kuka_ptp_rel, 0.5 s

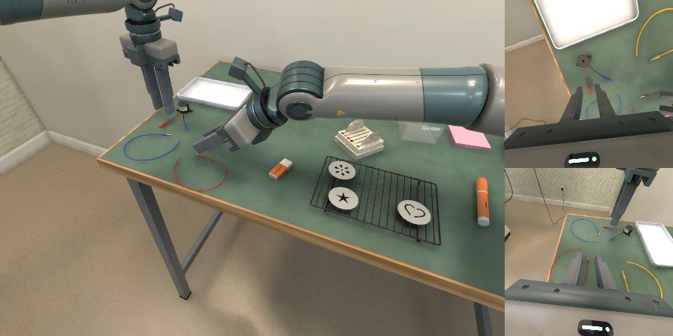R joints 95 14 -94 105 -105 38 24, 576 218 52, 19 74 -64, 97 -25 0, 30. L joints 114 43 -117 78 -71 84 -170, 692 370 52, 0 0 -100, -34 -94 0, 30. Torso joints 548. Camera 136 19 427, 70 15 -69, 21 -98 0

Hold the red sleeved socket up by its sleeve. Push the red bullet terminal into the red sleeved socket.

R: PTP_REL {A1 -2.60, A2 -1.61, A3 -1.01, A4 -1.88, A5 -2.88, A6 -0.92, A7 0.32}
R: GRIP(19.8)
L: PTP_REL {A1 -1.84, A2 0.40, A3 -1.56, A4 1.32, A5 -0.80, A6 -3.37, A7 0.52}
L: GRIP(20.3)
